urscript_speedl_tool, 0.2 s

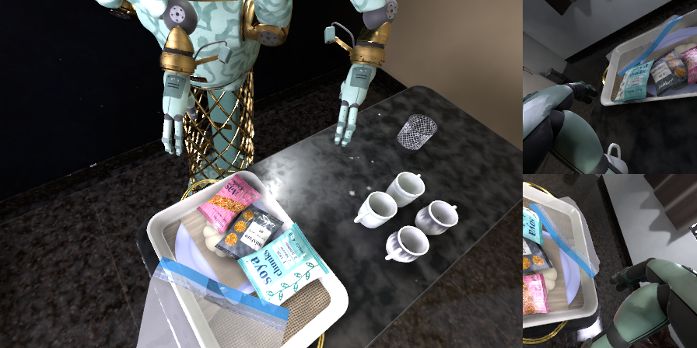R -130 403 364, 0 100 0, -20 0 -98, 81, tips 13 -10 103, 18 89 104, 3 90 105. L 194 391 407, 0 100 2, 20 -2 98, 81, tips 12 31 89, 18 -111 90, 3 -111 91. Camera 640, 5 83 55, 100 -6 0

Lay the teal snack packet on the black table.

speedl(in_tool([0.000, 0.000, 0.000, 0.00, 0.00, 0.00]), a=5) # right
rq_move(0) # right
set_thumb([0.000, 0.000, 0.000]) # right
set_index([0.000, 0.000, 0.000]) # right
set_middle([0.000, 0.000, 0.000]) # right
speedl(in_tool([-0.020, -0.044, 0.101, -0.24, 0.02, -0.08]), a=5) # left
rq_move(0) # left
set_thumb([0.000, 0.000, 0.000]) # left
set_index([0.000, 0.000, 0.000]) # left
set_middle([0.000, 0.000, 0.000]) # left
